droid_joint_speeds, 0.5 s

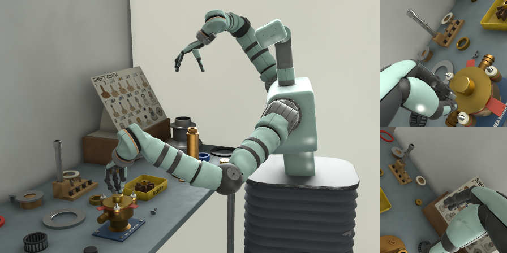R joints 147 49 -87 100 -107 104 -131, 404 1 442, 0 0 -100, 100 0 0, 81, tips 13 -10 103, 18 89 104, 3 90 105. L joints 36 58 15 76 107 -111 1, 526 496 149, 0 -1 -100, -86 50 0, 4, tips 13 -28 104, 18 -43 106, 3 -47 105. Torso joints 241. Base. Camera 63 1647 667, 20 -95 -26, -98 -20 -1

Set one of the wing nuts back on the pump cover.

[0.00, 0.00, 0.00, 0.00, 0.00, 0.00, 0.00, 0.00, 0.000, 0.000, 0.000, 0.000, 0.000, 0.000, 0.000, 0.000, 0.000, -0.02, -0.01, 0.05, -0.14, 0.01, 0.00, -0.20, 1.00, -0.001, 0.003, 0.002, 0.000, -0.002, 0.001, 0.000, 0.000, 0.000, 0.000, 0.000, 0.000, 0.000]
